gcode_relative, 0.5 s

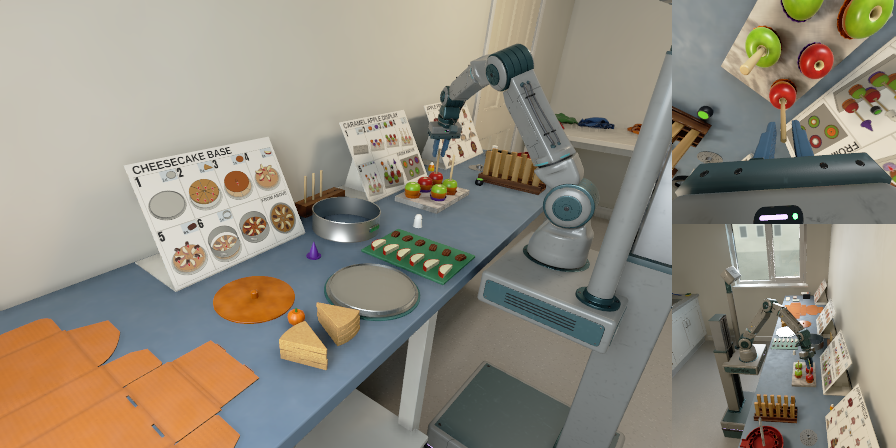R 588 -254 147, 21 -18 -96, 64 77 -1, 22. Base. Camera -162 1148 544, 61 -68 -42, -73 -68 3

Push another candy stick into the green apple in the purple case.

G91 G1 X3.1 Y5.5 Z28.9 A0.0 B0.1 C1.5 S21.8
